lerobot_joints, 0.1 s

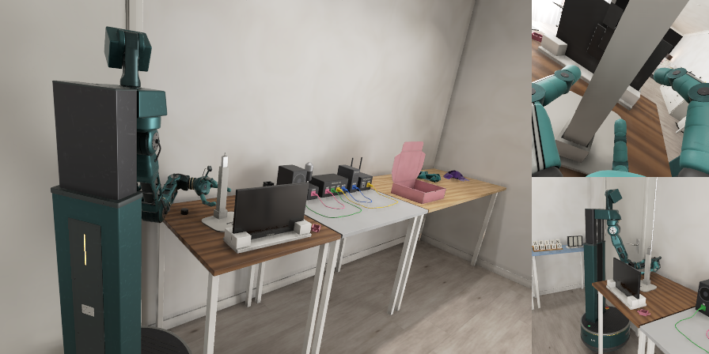R joints -13 16 92 -90 -87 161, 433 -152 916, -40 -92 2, -92 40 0, 97, tips 0 -62 152, 47 27 153, -47 27 153. Torso joints 547. Base. Camera -874 -708 1408, 93 24 -27, 28 -95 11
{"j1.pos": -13.0, "j2.pos": 16.5, "j3.pos": 91.7, "j4.pos": -89.6, "j5.pos": -86.6, "j6.pos": 161.2, "grip.pos": 66, "thumb_x.pos": 0.0, "thumb_y.pos": -61.7, "thumb_z.pos": 152.4, "index_x.pos": 47.1, "index_y.pos": 27.2, "index_z.pos": 152.6, "middle_x.pos": -47.1, "middle_y.pos": 27.2, "middle_z.pos": 152.6, "t1.pos": 547.2, "forward.pos": 0.0, "left.pos": 0.0, "turn_left.pos": 0.0}

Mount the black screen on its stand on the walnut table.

{"j1.pos": -13.3, "j2.pos": 16.6, "j3.pos": 93.5, "j4.pos": -88.1, "j5.pos": -86.9, "j6.pos": 160.0, "grip.pos": 64, "thumb_x.pos": 0.0, "thumb_y.pos": -57.7, "thumb_z.pos": 152.4, "index_x.pos": 47.4, "index_y.pos": 27.5, "index_z.pos": 152.7, "middle_x.pos": -46.8, "middle_y.pos": 26.9, "middle_z.pos": 152.2, "t1.pos": 547.2, "forward.pos": 0.0, "left.pos": 0.0, "turn_left.pos": 0.0}
